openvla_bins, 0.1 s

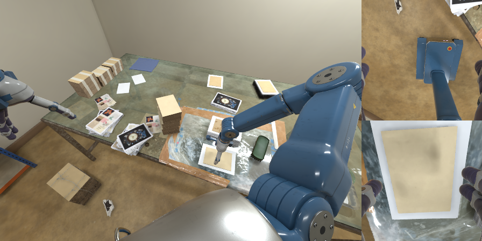R 203 180 762, -3 63 78, 29 -74 61, 96, tips 0 -58 146, 12 55 147, -12 55 147. L -408 9 402, -1 63 77, 90 -33 28, 126, tips 0 75 145, 12 -74 147, -12 -74 147. Camera 768, 1 -63 -78

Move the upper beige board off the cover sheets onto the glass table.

130 133 133 128 128 128 182 128 133 128 128 123 129 128 124 128 128 128 128 128 128 128 255 128 128 128 128 128 128 128 128 128
